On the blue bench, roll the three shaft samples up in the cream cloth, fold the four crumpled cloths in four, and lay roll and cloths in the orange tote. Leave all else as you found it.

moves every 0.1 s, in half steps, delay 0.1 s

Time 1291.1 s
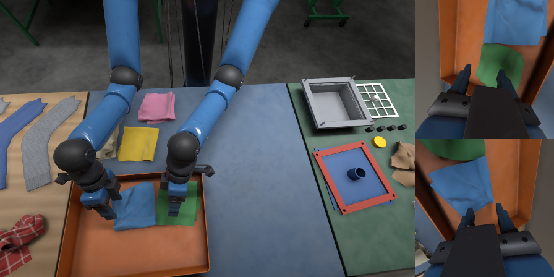C567 R439655255509590457508456410051e440629355 L482655257483584449493550586061e526626357

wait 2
R504498499500500500495 L500498500501498497494
R509498496501500502487 L502498499503498497483
R515498494 L504498499504498494500
R520498492501502502480 L508500499506496493468
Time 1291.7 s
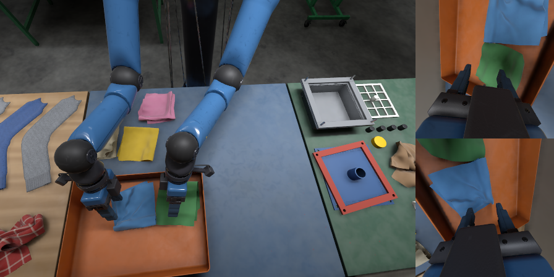C567 R440655254508590457508457410045e441629355 L482655257485585450492550587061e525625356

R526498490501502504500 L507498497507494491500
R528498489502502506492 L509498496508494488467
R526498490 L508498499509494490500
R522498491501502502496 L506496500506496493490
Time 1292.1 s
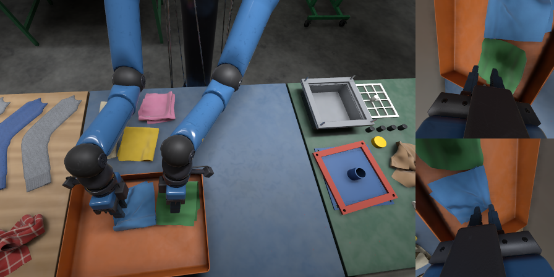C567 R446655252505591458508458410017e444626352 L484655256494589455492545589019e523620352

R517498493501502502500 L504498499504498494500
R511498496501500502500 L504498499502498495500
R506500498
hold
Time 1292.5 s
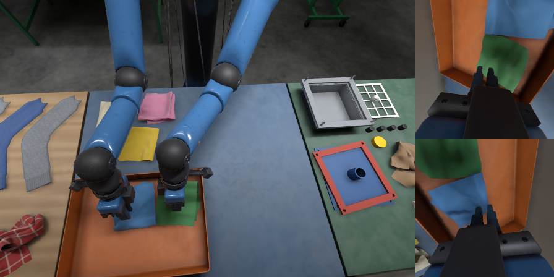C567 R449654250504591459508459409013e446625351 L485654256498590457492543590013e522619351

hold
R501500502
R501510502e500508500 L500508500e499508498
R500526500e500524500 L500526500e499524498
R500540500e500538500 L500542500e500538500
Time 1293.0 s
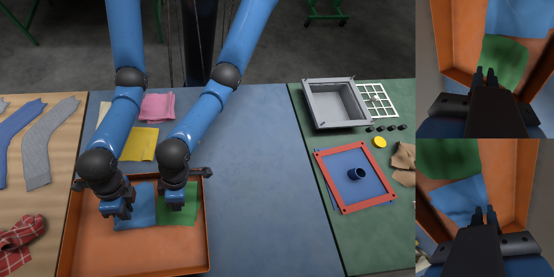C567 R449655250504591459508459409013e446626351 L485655256498590457492543590013e522619351

R500548500e500542500 L500550500e500542500
R500548500e500540500 L500548500e500540500
R499540503e500538500 L501538502e500538500
R499530503e501536497 L501530502e499536498
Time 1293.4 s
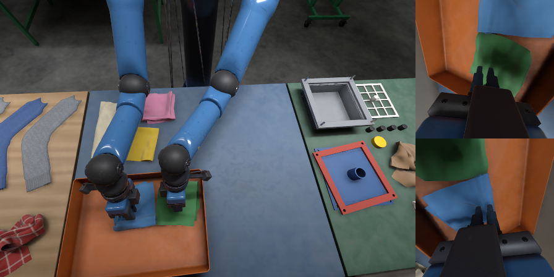C567 R449665250504591459508459409013e446634351 L485665256498590457492543590013e522628351

R500518500e500530496 L501520502e499532496
L500506500
hold
hold
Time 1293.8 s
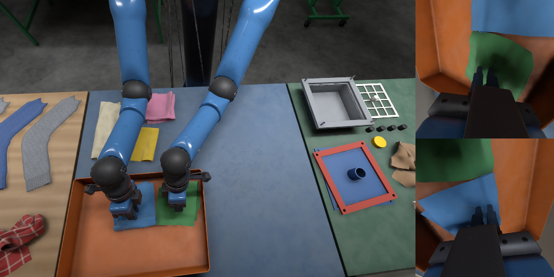C567 R449670250504591459508459409013e446641351 L486670256498590457492543590013e522634351

hold
hold
R500504500 L500504500
R500506500 L500506500
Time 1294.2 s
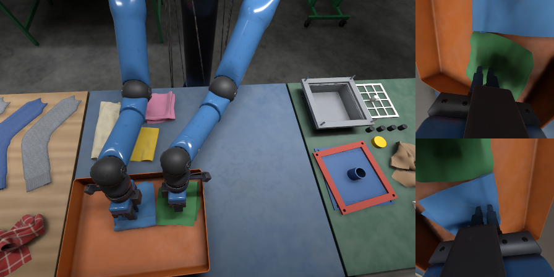C567 R449670250504591459508459409013e446640351 L485670256498590457492543590013e522634351

R501508502 L501508502
R501508502 L499508503
R501508502 L498508501
R500506500 L500506500
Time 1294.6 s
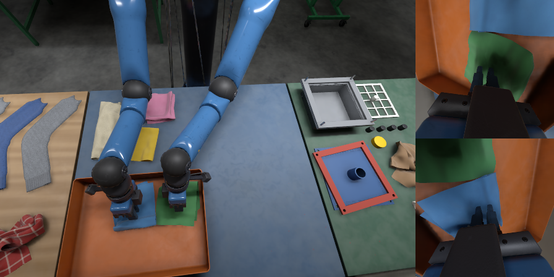C567 R449672250504591459508459409013e446641351 L485671256498590457492543590013e522634351

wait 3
R500502500
hold
R500502496 L500502496
R501502491 L501502493
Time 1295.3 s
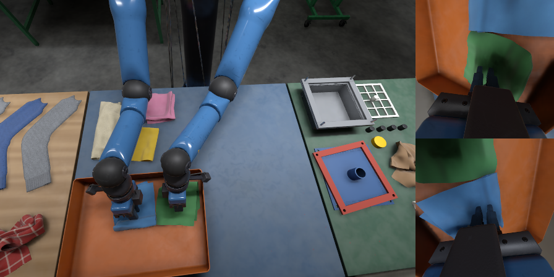C567 R449672250504591459508459409013e446641351 L485672256498590457492543590013e522634351

R501502487498500501500 L502502488496500500500
R500502485496500500500 L501502482
R501502482496500500500 L501502482496500500500
R501502480496500500500 L501502482494500500500
